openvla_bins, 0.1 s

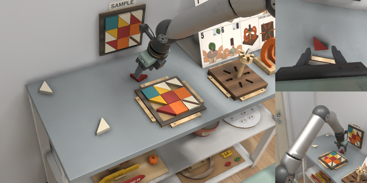R 23 -75 1180, -31 48 82, 72 -45 53, 60. Camera 823, 8 -71 -70

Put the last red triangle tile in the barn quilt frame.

127 131 132 128 128 128 138
